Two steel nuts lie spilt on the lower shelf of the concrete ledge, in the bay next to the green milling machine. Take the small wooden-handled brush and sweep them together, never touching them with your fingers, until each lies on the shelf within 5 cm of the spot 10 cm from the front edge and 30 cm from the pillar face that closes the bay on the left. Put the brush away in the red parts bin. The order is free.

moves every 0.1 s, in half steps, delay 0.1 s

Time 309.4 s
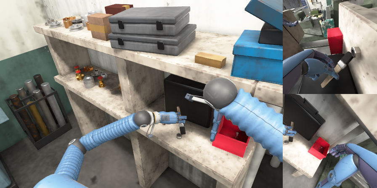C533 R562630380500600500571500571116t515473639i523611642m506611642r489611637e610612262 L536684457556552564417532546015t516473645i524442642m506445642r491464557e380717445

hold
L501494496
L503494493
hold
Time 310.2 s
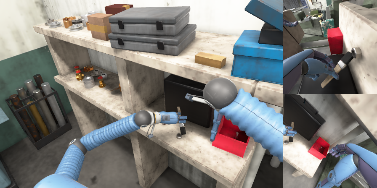C533 R562630380500600500571500571116t515473639i523611642m506611642r489611637e610612262 L537683456556553564417532546015t516473645i524442642m506445642r491464557e382717446

L529486482500520510500
L535486471499526515500
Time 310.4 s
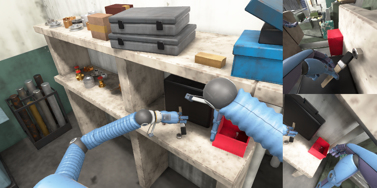C533 R562630380500600500571500571116t515473639i523611642m506611642r489611637e610612262 L539683455558554561419530550015t516473645i524442642m506445642r491464557e384714447

L536486463499532516500
L531490457499534518500
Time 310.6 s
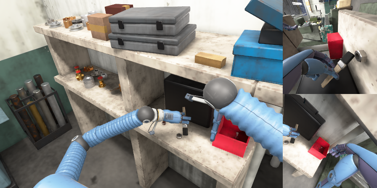C533 R562630380500600500571500571116t515473639i523611642m506611642r489611637e610612262 L543682452560558555423525558015t516473645i524442642m506445642r491464557e389710449

L519498460497534519500
L508504466497534519500
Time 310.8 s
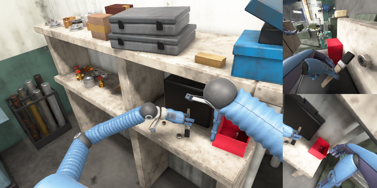C533 R562630380500600500571500571116t515473639i523611642m506611642r489611637e610612263 L547682447563562547429520568015t516473645i524442642m506445642r491464557e392707451

L500510480499528516500
L497510496498522513500
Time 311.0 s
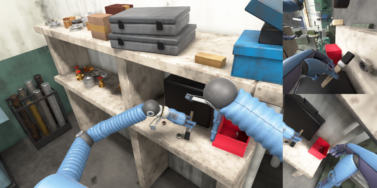C533 R562630380500600500571500571116t515473639i523611642m506611642r489611637e610612263 L547683444564567539437516576015t516473645i524442642m506445642r491464557e394706451

L492506510
L483500519498504502500
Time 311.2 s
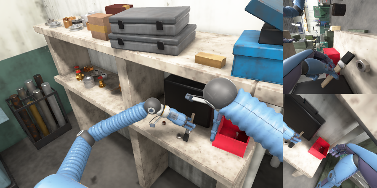C533 R562630380500600500571500571116t515473639i523611642m506611642r489611637e610612263 L547685443563569535441514579015t516473645i524442642m506445642r491464557e395706451

L478496525
L477496527
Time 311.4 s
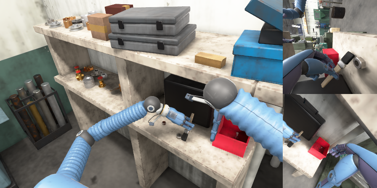C533 R562630380500600500571500571116t515473639i523611642m506611642r489611637e610612262 L545685446563570533442515580015t516473645i524442642m506445642r491464557e392706451

L478496525t500479498m499509496
L481496520
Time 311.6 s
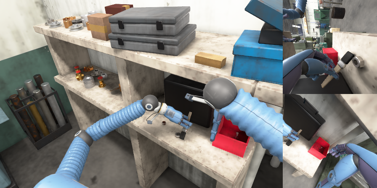C533 R562630380500600500571500571116t515473639i523611642m506611642r489611637e610612262 L543685449563570533442515580015t516473645i524442642m506445642r491464557e391706451

L490496510
hold
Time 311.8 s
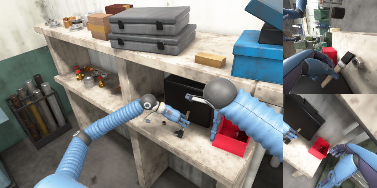C533 R562630380500600500571500571116t515473639i523611642m506611642r489611637e610612262 L541685451563570533442515580015t515473644i524442642m506445642r491464557e389706451

hold
hold
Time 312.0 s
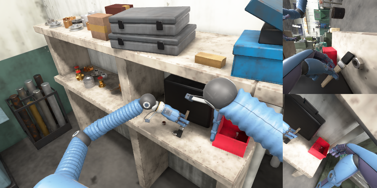C533 R562630380500600500571500571116t515473639i523611642m506611642r489611637e610612262 L540685452563570533442515580015t515473644i524442642m506444642r491464557e388706451

hold
hold
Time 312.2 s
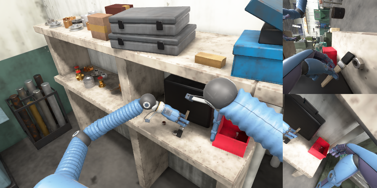C533 R562630380500600500571500571116t515473639i523611642m506611642r489611637e610612262 L540685452563570533442515580015t515473644i524442642m506444642r491464557e388706451

L500484492502500500500
L502470491504500499500
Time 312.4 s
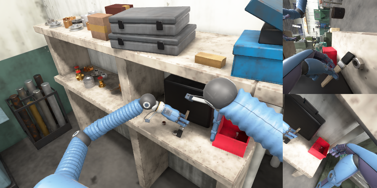C533 R562630380500600500571500571116t515473639i523611642m506611642r489611637e610612262 L540685452563570533442515580015t515473644i524442642m506444642r491464557e389705451

L491462504504498499500
L472462524506496499500
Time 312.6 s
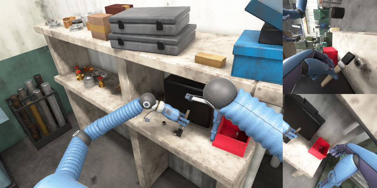C533 R562630380500600500571500571116t515473639i523611642m506611642r489611637e610612262 L540682451563569534442513580015t515473644i524442642m506444642r491464557e389704451

L453466544510494498500
L440468556514492497500
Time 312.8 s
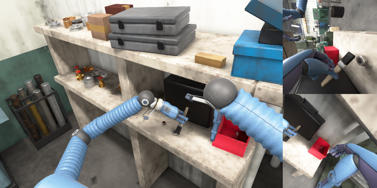C533 R563630380500600500571500571116t515473639i523611642m506611642r489611637e610612263 L537678455563568537440512579015t515473644i524442642m506444642r491464557e385702451

L434472561520490498500
L432474560524488497500
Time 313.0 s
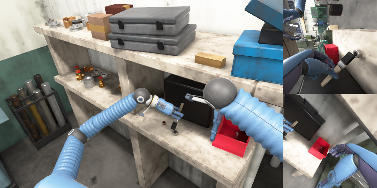C533 R562630380500600500571500571116t515473639i523611642m506611642r489611637e610612262 L530675462563565543438508578015t514473644i524442642m506444642r491464557e378699450

L434476558528484497500
L436478557529482494500
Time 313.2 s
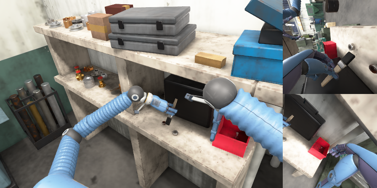C533 R562630380500600500571500571116t515473639i523611642m506611642r489611637e610612262 L522673469561560552434502576015t514473644i524442642m506444642r491464557e370697449

L441486554527484495500t503479499i498510497e429478481
L448498549526486497500
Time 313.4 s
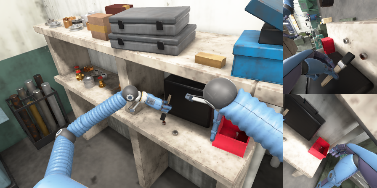C533 R562630380500600500571500571116t515473639i523611642m506611642r489611637e610612262 L516671476558553562430495571015t515473644i524442642m506444642r491464557e362694447

L466514533522486498500
L486530513518490497500
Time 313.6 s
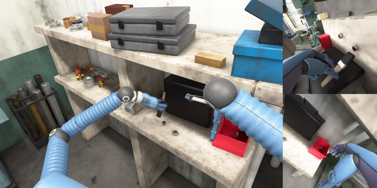C533 R562630380500600500571500571116t515473639i523611642m506611642r489611637e610612262 L511670481556548567427491568015t515473644i524442642m506444642r491464557e359693446

L503536495510494498500
L510536488506496499500
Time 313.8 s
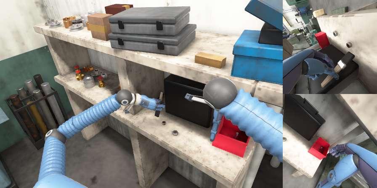C533 R562630380500600500571500571116t515473639i523611642m506611642r489611637e610613262 L509675483554542573424487564015t515473644i524442642m506444642r491464557e354694444

L511530486
L512522488
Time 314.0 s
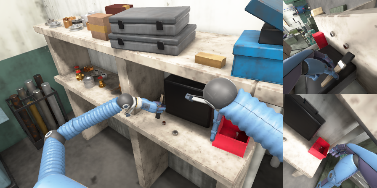C533 R562630380500600500571500571116t515473639i523611642m506611642r489611637e610613262 L510678482553541574423486563015t515473644i524442642m506444642r491464557e354695443

L512510488
L515502485
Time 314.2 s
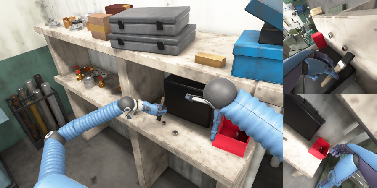C533 R562630380500600500571500571116t515473639i523611642m506611642r489611637e610612262 L512681481553540575423486562015t515473644i524442642m506444642r491464557e355696443

L519498484498502500500
L521496482498506502500
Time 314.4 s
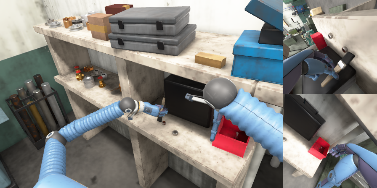C533 R562630380500600500571500571116t515473639i523611642m506611642r489611637e610612262 L513681480553541574423486562015t515473644i524442642m506444642r491464557e356697444

L519494484498512502500
L520494486498516500500
